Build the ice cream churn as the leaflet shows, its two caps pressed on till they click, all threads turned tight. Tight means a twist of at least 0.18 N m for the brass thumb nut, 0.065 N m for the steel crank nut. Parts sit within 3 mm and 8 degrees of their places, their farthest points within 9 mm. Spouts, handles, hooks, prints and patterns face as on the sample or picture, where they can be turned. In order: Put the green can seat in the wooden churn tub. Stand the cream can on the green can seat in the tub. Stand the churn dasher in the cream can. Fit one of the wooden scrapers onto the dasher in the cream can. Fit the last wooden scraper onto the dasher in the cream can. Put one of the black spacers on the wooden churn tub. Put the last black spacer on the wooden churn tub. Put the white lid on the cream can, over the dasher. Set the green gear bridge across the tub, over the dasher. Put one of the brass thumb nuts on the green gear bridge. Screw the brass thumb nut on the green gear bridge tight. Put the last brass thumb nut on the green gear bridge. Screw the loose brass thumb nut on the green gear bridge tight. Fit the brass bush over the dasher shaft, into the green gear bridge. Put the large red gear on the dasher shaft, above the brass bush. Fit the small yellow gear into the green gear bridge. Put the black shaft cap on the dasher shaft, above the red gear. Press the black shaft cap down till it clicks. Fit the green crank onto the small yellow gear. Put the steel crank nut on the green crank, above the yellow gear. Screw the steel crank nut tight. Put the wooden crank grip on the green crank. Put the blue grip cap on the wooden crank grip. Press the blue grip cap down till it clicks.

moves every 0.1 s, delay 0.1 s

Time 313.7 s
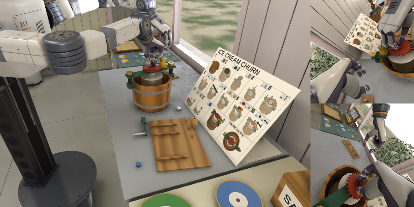C532 R494587477504600502546496589017t515530624i524561625m506563625r490542557l478542552e440544384 L506581521500600500416500554034t515478624i524429625m506429626r490460566l478461559e422531586

R501492501499500502500i501503501
R500484501498500504500t500505500i500496500m500495500r500498509l501497508e502487507
R499484501i500494500
Rt500505500i499493499m500495500
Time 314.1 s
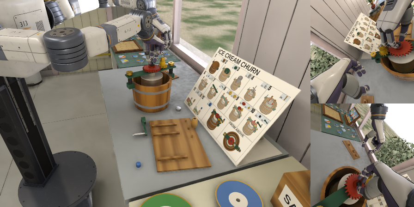C532 R494583478500600501546499589011t515534624i524559626m506559625r490540564l478539558e441541386 L507581521500600500416500554034t515478624i524429625m506429626r490460566l478461559e422530586

Rt500505500i500493500m500495500
Rt500504500i500494500m500495500
Rt500504500i500495500m500495500
Rt500505500m500495500
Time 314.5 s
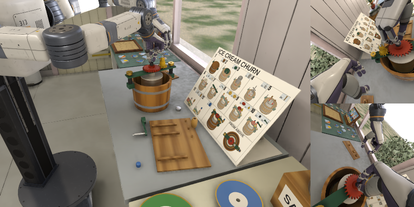C532 R494583477500600501546499589000t515538624i524552626m506554625r490540566l478539560e441541386 L507581521500600500416500554034t515478624i524429625m506429626r490460566l478461559e422530586

R500502500t500503500m500499500
R500505500t501511496i498494497m499494497r500500499l501501499
R501507500t503523490i497488495m499489494r500500497l501501498
R501507500t504530484i496485492m499486492l501500497
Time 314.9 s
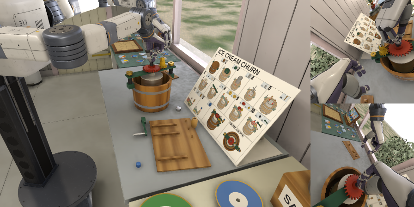C532 R494583478501600501546499589000t515543624i524549625m506550624r490540565l479539559e441541386 L506581521500600500416500554034t515478624i524429625m506429626r490460566l478461559e422530586

R500509499499500501500t506536478i493480490m498483490r500500497l501500497
R500510499t504530483i494481491m499486492r500500497
R501512499t504525487i496483492m499489494r500500497l500500498
R501513500t503519492i496488495m499492496r500500497l500500498
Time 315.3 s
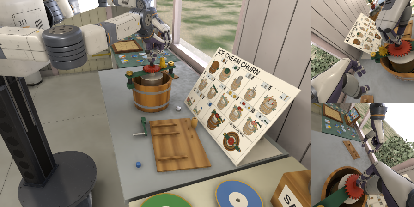C532 R494584477500600501546499589000t515547622i524548625m505548623r490540562l479539556e441541386 L506581521500600500416500554034t515478624i524429625m506429626r490460566l478461559e422530586

R501515500t502513494i496491496m500494497r500501498l500501498
R501515501t501509497i496495498m501497499l500501499
R502515502t501503499i498498499m502500500r500501501l500501501
Rt500503499m500501500r500501502l500500502
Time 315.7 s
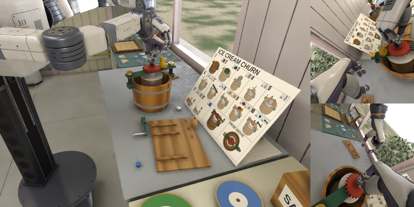C532 R494584477501600501546499589000t515544623i524548625m506546623r490541560l479540554e441542386 L506581520500600500416500554034t515478624i524429625m506429626r490460566l478461559e422530586

Rr500500502
Rt501506498i498497499m500501501
Rt501507498i498496499
R501509501t501508497m500500501
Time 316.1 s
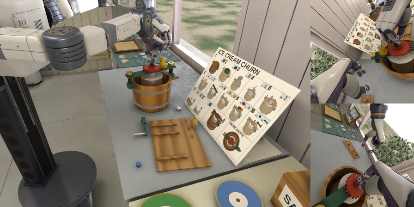C532 R494584477501600501546499589000t515544623i524548625m505546622r490541562l478540556e441542386 L506581520500600500416500554034t515478624i524429625m506429626r490460566l478461559e422530586

R501499501t501509497i497494498m500499500
R501495501t501507497i498496498m500501500
R501495501t500497500i500503500m501507501r500500502l500500501
Rt500487501i500513501m501514502l500500502
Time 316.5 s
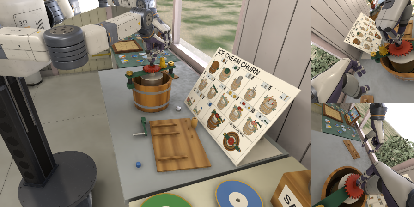C532 R494583477500600500546500589000t515545623i524548625m505548623r490541562l478540556e441541386 L507582521500600500416500554034t515478624i524429625m506429626r490460566l478461559e422530586

Rt500484502m501516502r500499503
Ri500511499r500500502l500500502
Ri500508499r500500502
Rt500498500i500505500
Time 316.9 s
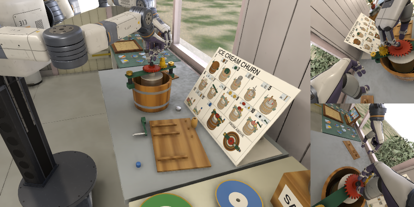C532 R494583477500600500546500589019t515529625i524562625m507565625r490540565l478540558e441541387 L507581521500600500416500554034t515478624i524429625m506429626r490460566l478461559e422530586

Rl501499501
hold
hold
R500503500
R501507501
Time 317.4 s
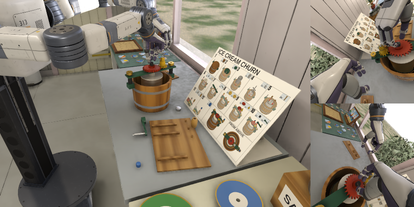C532 R494583477500600500546500589021t515529624i524565626m507565625r490540566l479539559e441541386 L507581521500600500416500554034t515478624i524429625m506429626r490460566l478461559e422530586

R500511500
R500511500
R500509500
hold
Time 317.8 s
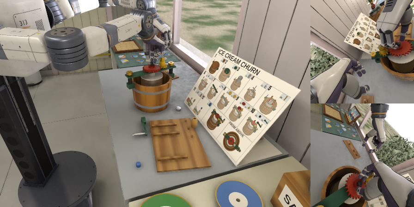C532 R494586477500600500546500589021t515529624i524565626m507565625r490540566l479539559e441543386 L507581521500600500416500554034t515478624i524429625m506429626r490460566l478461559e422530586

hold
hold
Rt500505500i500494500m500495500
hold
Rt500505500i500494500m500495500
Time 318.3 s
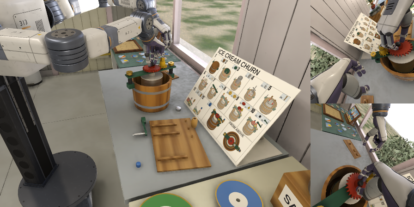C532 R494587477500600500546500589019t515530624i524564626m507564625r490540566l479539559e441543387 L507581521500600500416500554034t515478624i524429625m506429626r490460566l478461559e422530586

Rt500505500i500494500m500495500
Rt500501500i500498500m500499500
Rt500502499i499499499
R500499500r500500499l500500499
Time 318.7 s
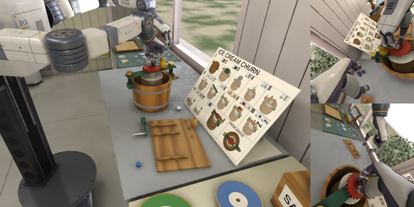C532 R494587477500600500546500589012t515532625i524558626m507560626r490540566l479539559e441543387 L507581521500600500416500554034t515478624i524429625m506429626r490460566l478461559e422530586

R500497500
R500496500m500499499r500500498l500500499
hold
hold
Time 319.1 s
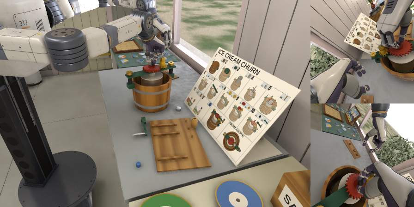C532 R494586477500600500546500589012t515533624i524559625m507560625r490540564l479539558e441543387 L507581521500600500416500554034t515478624i524429625m506429626r490460566l478461559e422530586

hold
R500495500e500493499
R500490500
R500490500
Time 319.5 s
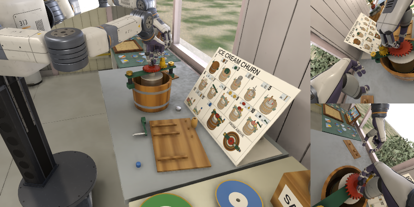C532 R494585477500600500546500589012t515533624i524559625m507560625r490540564l479539558e441541387 L507581521500600500416500554034t515478624i524429625m506429626r490460566l478461559e422530586

hold
hold
hold
Rt501506498i500497499m499497499r500501499l500500499
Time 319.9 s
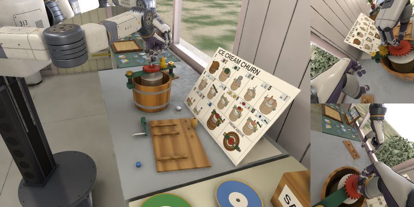C532 R494583477500600500546500589012t515533624i524559625m507560625r490540564l479539558e441540387 L507581521500600500416500554034t515478624i524429625m506429626r490460566l478461559e422530586

Rt501508498i500496499m499496499r500500497l500500497
Rt501508498
Ri499496499r500500497l501501498
Rm500496498r500500497l501501498
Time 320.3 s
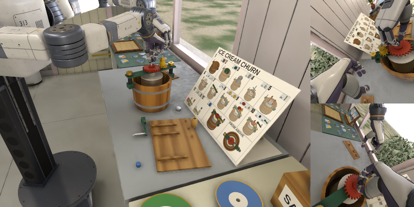C532 R494583477500600500546500589009t515535624i524558626m506559625r490540561l479539556e441540387 L507581521500600500416500554034t515478624i524429625m506429626r490460566l478461559e422530586

Rl501501498
Rr500501498l500500498
R500500499501500499500
R500501499502501498500r499501498l500501498
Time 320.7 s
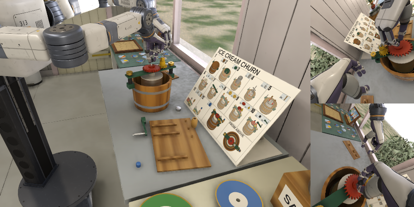C532 R494583477500600500546500589009t515534624i524558626m506559625r491541558l479540553e441540387 L507581521500600500416500554034t515478624i524429625m506429626r490460566l478461559e422530586

R500503499503501498500
R500507499t501508498i499495499r499501499
R500509500r500501499l500501499
R500510500i499495498
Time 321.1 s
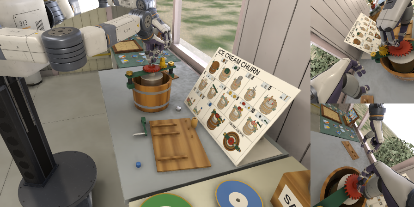C532 R494585477502600503547497588009t515534624i524558626m506559625r490542557l478542551e440542385 L507581521500600500416500554034t515478624i524429625m506429626r490460566l478461559e422530586

R500508500r500501499
R500505500
hold
hold
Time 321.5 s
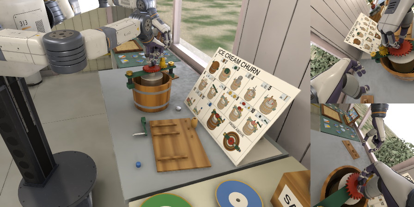C532 R494587477502600503547497588009t515534624i524557625m506559625r490543556l478542551e440544385 L507581521500600500416500554034t515478624i524429625m506429626r490460566l478461559e422530586

Rt501507498i499497499m500497499
Rt500502500i500499500m500499500
Rt500499500i500501500m500501500
Rt500497500i500503500m500503500
Rt500496500i500504500m500504500
Rt500497500m500503500
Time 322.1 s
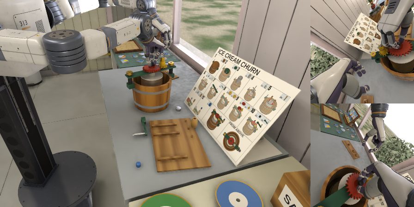C532 R494587477502600503547497588013t514533624i524559625m506560625r490543556l478542551e440544385 L507581521500600500416500554034t515478624i524429625m506429626r490460566l478461559e422530586

Rt500499500i500503500m500501500r500500501
Ri500502500l500499501
R500499500r500498502
R500491501498500501500r500498502l500499501
R500484501497500502500t501505500i500495500m500495500r500498509l501498508
